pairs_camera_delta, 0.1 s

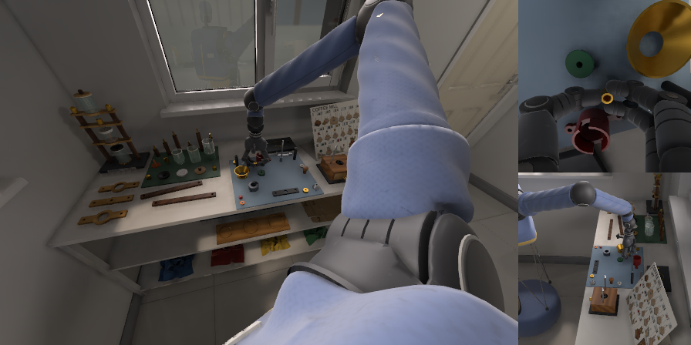R -18 -41 945, -1 75 66, -98 -13 13, 2, tips 0 -14 158, 15 11 160, -15 10 160. Base. Camera 628, 0 -75 -66

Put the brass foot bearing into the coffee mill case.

position x=+21 y=-22 z=-22 rotation rx=-0.1 ry=-2.6 rz=-2.3 grip=-2 thumb thumb_x=+0 thumb_y=+1 thumb_z=-1 index index_x=+0 index_y=-3 index_z=-1 middle middle_x=+0 middle_y=-1 middle_z=-1 | base forward=+0 left=+0 turn_left=+0.0
